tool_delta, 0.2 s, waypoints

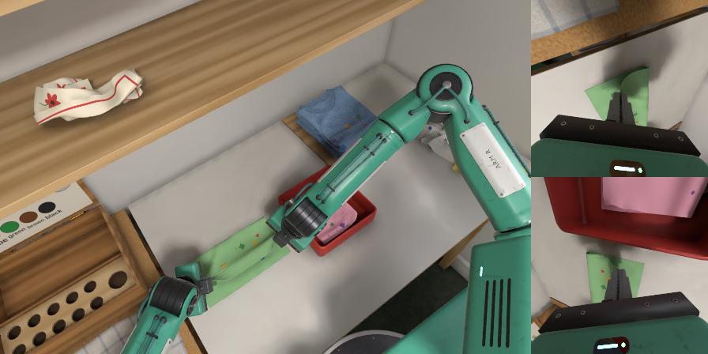R -23 893 434, -32 92 21, 71 38 -59, 1. L -215 894 317, 6 89 45, -16 -44 88, 2. Base. Camera 938, -5 81 58, 100 7 0

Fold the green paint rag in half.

R497516508504509497499 L496484509496504506498 B500500500
